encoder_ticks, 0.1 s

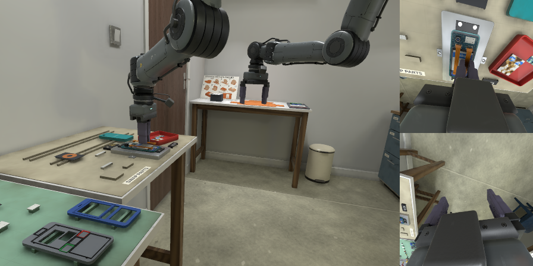R joints 8 -4 -12 89 -14 -98 27, 462 -120 165, 0 0 -100, 0 -100 0, 94. L joints -13 0 20 92 -22 -78 62, 321 351 43, 0 0 -100, 86 -51 0, 9. Torso joints 648. Base. Camera -489 376 268, 94 -26 -24, -25 -97 4
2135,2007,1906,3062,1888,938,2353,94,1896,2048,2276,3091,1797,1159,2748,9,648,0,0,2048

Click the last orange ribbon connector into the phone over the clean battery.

2135,2007,1906,3062,1888,938,2353,94,1897,2052,2270,3080,1802,1169,2749,0,648,0,0,2048
